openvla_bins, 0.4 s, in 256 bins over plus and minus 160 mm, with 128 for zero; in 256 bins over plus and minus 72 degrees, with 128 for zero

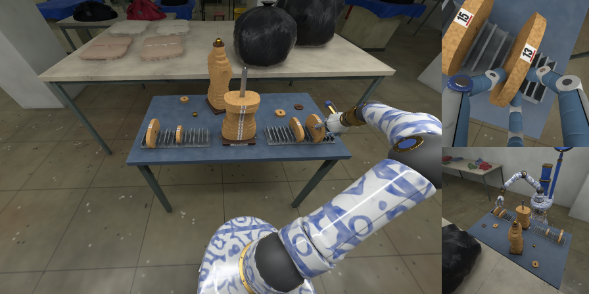R 490 -92 806, -2 10 99, 100 -4 2, 29, tips 0 -22 147, 20 11 146, -19 11 147. Base. Head -7 49. Camera 644, 0 -66 -75

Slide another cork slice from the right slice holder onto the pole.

128 128 128 128 128 128 39 128 127 128 124 126 128 129 127 128 128 128 128 128 128
